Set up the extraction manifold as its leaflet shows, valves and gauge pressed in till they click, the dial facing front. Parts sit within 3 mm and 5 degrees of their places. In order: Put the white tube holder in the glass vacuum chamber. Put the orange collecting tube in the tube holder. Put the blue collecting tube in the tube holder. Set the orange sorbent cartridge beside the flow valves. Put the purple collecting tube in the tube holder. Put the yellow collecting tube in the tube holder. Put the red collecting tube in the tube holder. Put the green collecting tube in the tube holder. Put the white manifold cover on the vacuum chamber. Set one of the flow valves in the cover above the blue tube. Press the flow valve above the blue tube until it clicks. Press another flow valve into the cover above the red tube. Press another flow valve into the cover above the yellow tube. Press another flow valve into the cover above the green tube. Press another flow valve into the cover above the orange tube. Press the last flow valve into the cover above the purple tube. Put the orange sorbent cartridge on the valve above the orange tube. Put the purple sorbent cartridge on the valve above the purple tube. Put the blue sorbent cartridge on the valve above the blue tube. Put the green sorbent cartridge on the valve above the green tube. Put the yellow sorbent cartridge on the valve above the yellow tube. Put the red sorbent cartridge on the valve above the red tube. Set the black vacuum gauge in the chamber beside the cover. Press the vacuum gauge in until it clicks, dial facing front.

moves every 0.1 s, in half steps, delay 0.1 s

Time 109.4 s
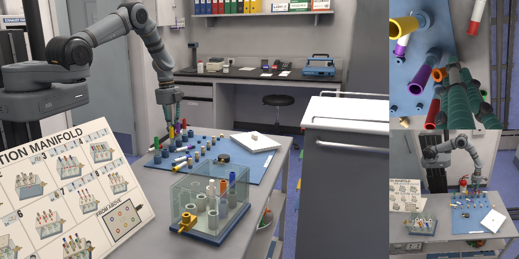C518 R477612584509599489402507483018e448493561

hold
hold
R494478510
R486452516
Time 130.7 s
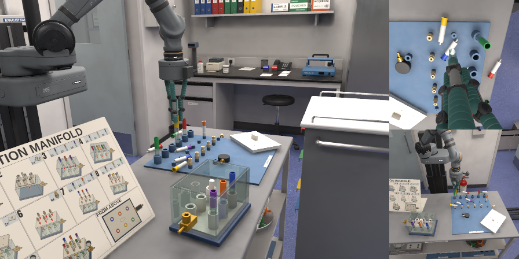C518 R484577527500600500405500467014e450457515

R523480398498516500500
R523480400498516500500
R523480400498518500500
R521480398498518500500
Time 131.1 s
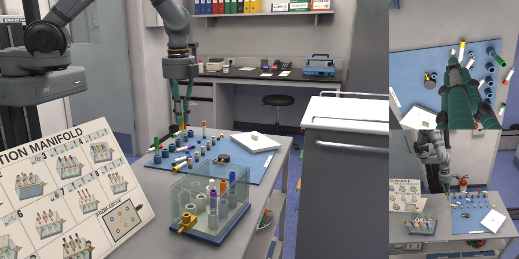C518 R489572505500600501402500480014e449455500

R523480398500518500500
R523480400500518500500
R523480400498516500500
R523478398498516500500
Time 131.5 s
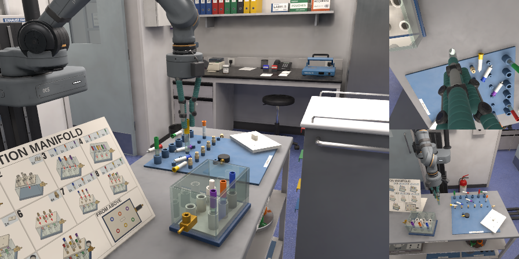C518 R494568485500600501400500492014e449456487

R523480400498514500500
R523488398498514500500
R523498400498514498500
R521528412498512498500
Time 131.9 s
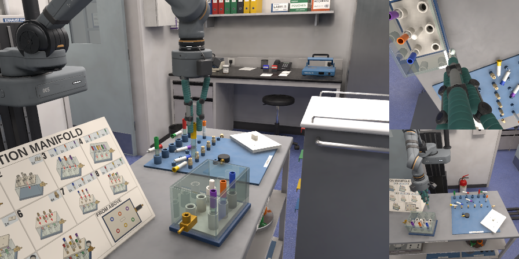C518 R499564460499600500400499504014e450459475

R517558430500510500500
R510570458498508498500
R506564482
R502538498
